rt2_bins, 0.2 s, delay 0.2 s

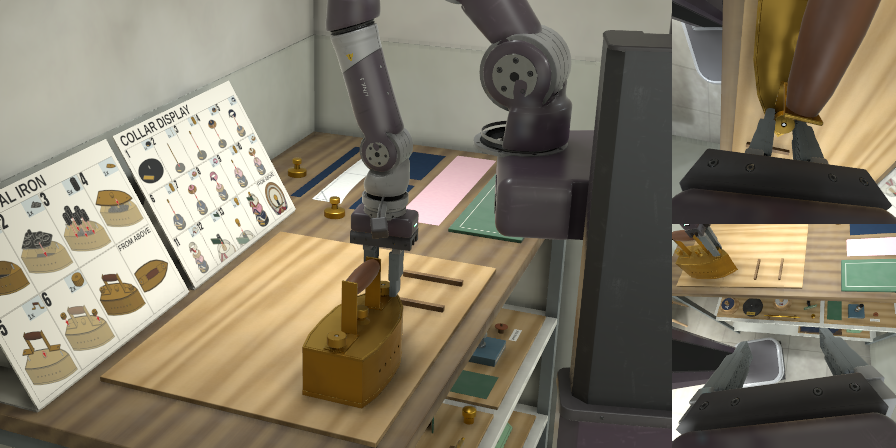R 352 -81 263, -1 68 -73, 100 1 -1, 94. L 118 382 107, 0 0 -100, 18 98 0, 27. Base. Camera -1384 241 818, 92 13 -37, 14 -99 1

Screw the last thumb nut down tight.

0 128 128 128 128 128 128 0 128 128 128 128 128 124 209 128 128 128
